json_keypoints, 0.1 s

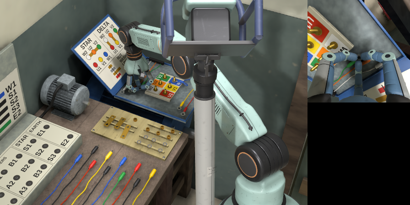R 597 144 8, -13 -8 -99, 56 82 -14, 11, tips 0 -12 133, 12 7 135, -12 6 134. Base. Camera -847 686 1344, 68 -28 -67, -37 -93 2
{"arm": {"points": [613.1, 153.9, 126.9, 588.8, 131.3, 10.6, 605.9, 156.4, 6.2], "thumb": [0.0, -12.4, 133.2], "index": [12.2, 6.7, 134.8], "middle": [-12.3, 6.2, 133.6]}, "base": [0.0, 0.0, 0.000]}

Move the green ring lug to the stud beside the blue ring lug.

{"arm": {"points": [611.4, 152.5, 140.1, 592.0, 134.0, 22.7, 601.8, 151.2, 20.0], "thumb": [0.0, -8.2, 130.4], "index": [4.5, 2.8, 129.2], "middle": [-5.0, 3.0, 129.6]}}
